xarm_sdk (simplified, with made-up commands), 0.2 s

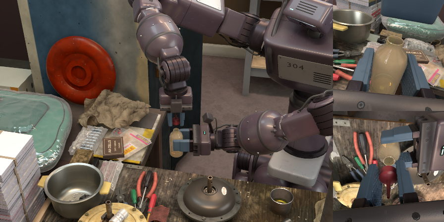R 590 -306 222, 0 0 -100, -48 88 0, 24. L 589 -304 143, 44 -90 -1, -90 -44 0, 41. Camera 1664 220 1072, -73 -38 -56, -45 89 -1
right.set_servo_cartesian([590.4, -306.5, 222.4, 179.9, -0.2, -151.5])
right.set_gripper_position(214)
left.set_servo_cartesian([589.1, -303.8, 143.2, 150.4, -89.6, -34.5])
left.set_gripper_position(370)

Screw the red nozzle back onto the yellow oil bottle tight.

right.set_servo_cartesian([590.4, -306.3, 222.6, 179.9, -0.2, -151.5])
right.set_gripper_position(190)
left.set_servo_cartesian([589.1, -303.8, 143.4, 149.2, -89.6, -33.3])
left.set_gripper_position(354)
